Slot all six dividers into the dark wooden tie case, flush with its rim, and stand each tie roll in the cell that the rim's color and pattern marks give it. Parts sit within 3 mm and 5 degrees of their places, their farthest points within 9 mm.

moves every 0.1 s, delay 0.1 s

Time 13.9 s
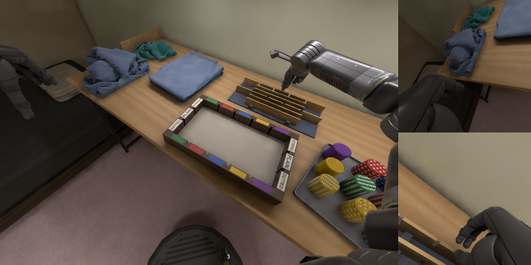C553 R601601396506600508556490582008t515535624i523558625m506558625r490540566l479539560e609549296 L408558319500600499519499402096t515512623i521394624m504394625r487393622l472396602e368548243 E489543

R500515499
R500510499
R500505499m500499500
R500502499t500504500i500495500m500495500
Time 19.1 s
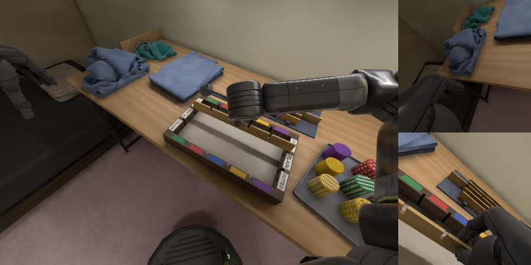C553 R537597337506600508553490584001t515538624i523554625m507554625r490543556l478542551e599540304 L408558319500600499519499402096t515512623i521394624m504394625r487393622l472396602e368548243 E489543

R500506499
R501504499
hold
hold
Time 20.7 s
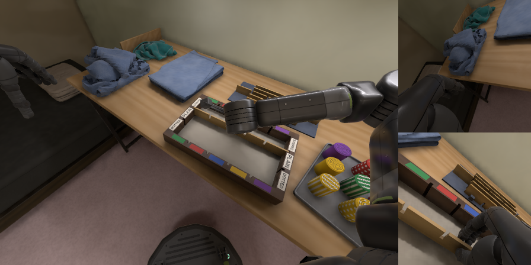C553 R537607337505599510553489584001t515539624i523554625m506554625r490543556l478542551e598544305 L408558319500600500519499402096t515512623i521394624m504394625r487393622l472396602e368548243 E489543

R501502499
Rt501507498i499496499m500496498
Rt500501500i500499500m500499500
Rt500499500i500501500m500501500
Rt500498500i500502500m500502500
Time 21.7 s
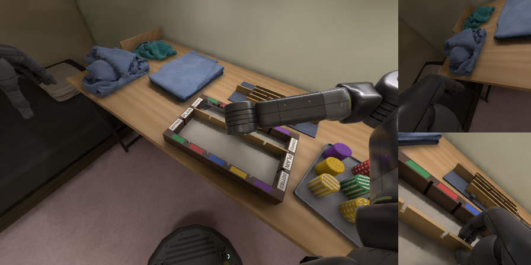C553 R537607336505599509553489584008t515535624i523558626m506558625r490543556l478542551e598545305 L408557319500600500519499402096t515512623i521394624m504394625r487393622l472396602e368548243 E489543

Rt500499500r500498507l501498506
R501494499r500500504l500499503
R501485499r500500504l500500503
R503471502t500502499i500498499m500498499r500499504l500499503
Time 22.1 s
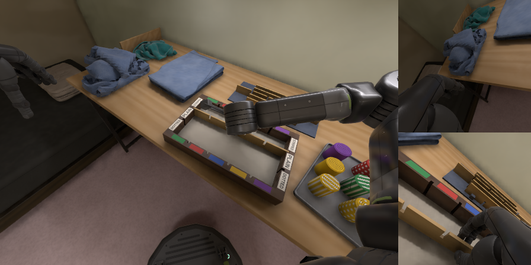C553 R537606336505599509553489584011t515534624i524560626m506560625r490541562l478540556e598544305 L408558319500600499519499402096t515512623i521394624m504394625r487393622l472396602e368548243 E489543

R508459506t501507498i500496498m500496498r500499502l501499502
R520461515501500500500t500501500i500499500m500499500r500499502l501499502e518483484
R534475526502501499500t501505499i500497500m500498500r500500499l501500500e526491479
R545491535502501498500t501509497i499496499m499496498r500500497l501500498e528500477
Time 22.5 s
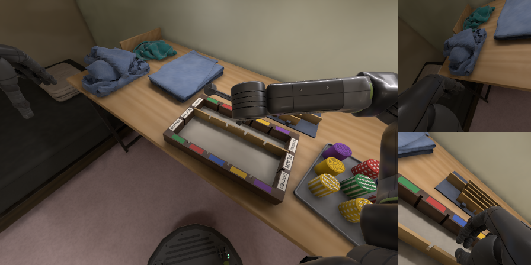C553 R542593340505599510553489584005t515537623i524558625m506558624r490540565l479539559e605538300 L409558319500600500519499402096t515512623i521394624m504394625r487393622l472396602e368548243 E489543

R550498539502502498500t501512496i499493498m499494497e527504477
R550499540502502498500t499495502i500503501m500502501r500500502l500500501
R549498539503502498500r500500502
R548500539503501498500r500500502
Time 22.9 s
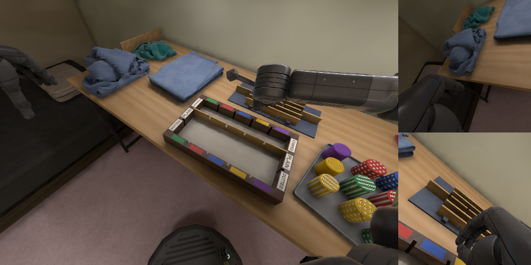C553 R557593353507599512554486583000t516544621i523555624m506554623r490540563l479539557e612540293 L408558319500600500519499402096t515512623i521394624m504394625r487393622l472396602e368548243 E489543

R548500539503501498500r500500501l500500501
R547503538503501498500
R546507537503501498500e505504495
R539512531e503503497
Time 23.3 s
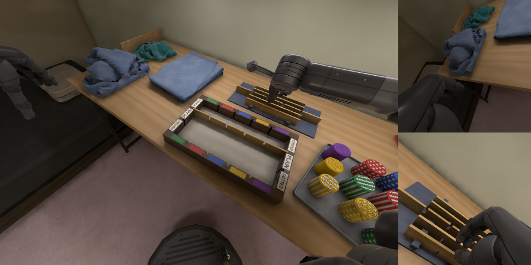C553 R578594370510598515555482581008t515536624i523558626m506558625r490540566l479539559e617543288 L408558319500600499519499402096t515512623i521394624m504394625r487393622l472396602e368548243 E489543

R528514522
R515512512
R506506505
hold
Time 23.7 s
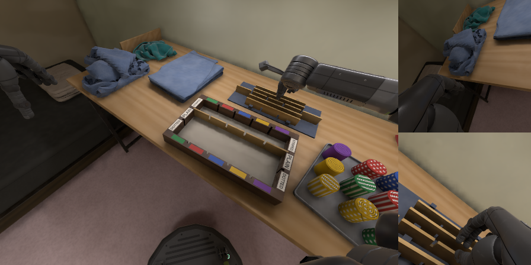C553 R587598378511598516555481581008t515535624i523558626m506558625r490540566l479539559e617544288 L408558319500600499519499402096t515512623i521394624m504394625r487393622l472396602e368548243 E489543

hold
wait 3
R499499499
R498499499
hold
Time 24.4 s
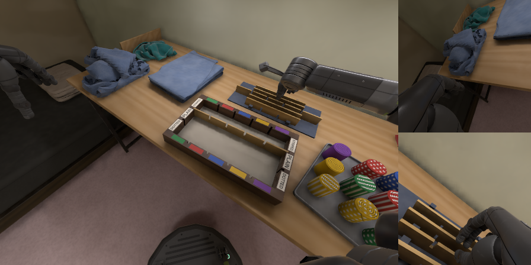C553 R588599379511598516555480581008t515535624i523558626m506558625r490540566l479539559e617544288 L408558319500600499519499402096t515512623i521394624m504394625r487393622l472396602e368548243 E489543

hold
hold
R500505498501501500500
R500512498
R499518498
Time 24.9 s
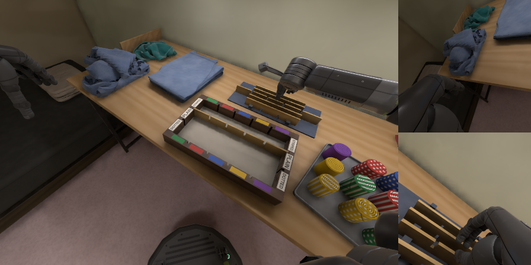C553 R587600378511598517556480581008t515535624i523558626m506558625r490540566l479539559e617545288 L408558319500600499519499402096t515512623i521394624m504394625r487393622l472396602e368548243 E489543

R500517499
R500511499
R500505499t500503500i500497500m500497500
R500501499t500505500i500495500m500495500
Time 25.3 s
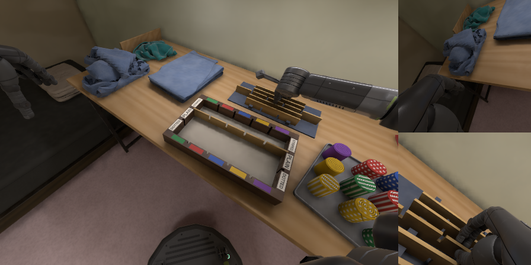C553 R587606378511598517556480580008t515535624i523558626m506558625r490540566l479539559e617547289 L408558319500600499519499402096t515512623i521394624m504394625r487393622l472396602e368548243 E489543

Rt500505500i500494500
R500502500t500501500i500494500m500501500
R500502500t501507498i500497499m500498499
Rt502513495i499495497m500495497r500500497l500500498
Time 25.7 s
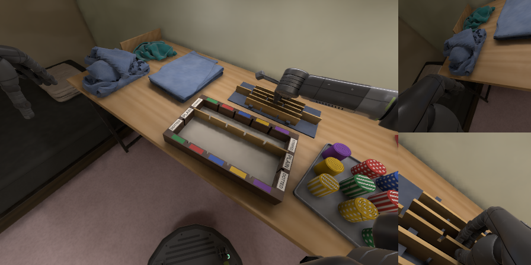C553 R587606379512598517556479580003t515537625i524555627m506556625r490540566l479539559e616547289 L408558319500600500519500402096t515512623i521394624m504394625r487393622l472396602e368548243 E489543

Rt502518493i498493496m499492497l501500497
Rr500500497
Ri498491496r500500497l501501497
Rm500492496r500500497
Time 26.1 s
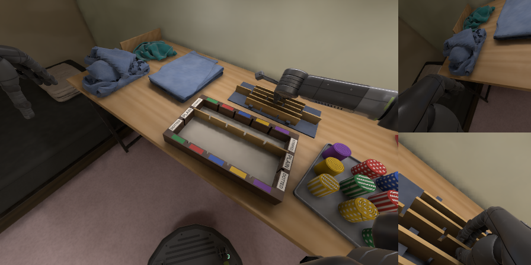C553 R587606379511598517556480580001t515539624i524555626m506555625r490540563l479539557e616547289 L408558319500600499519499402096t515512623i521394624m504394625r487393622l472396602e368548243 E489543

Rt502515495l500500498
R501496499r500500497l500500498
R500489499
R500476499r500501497l500501498
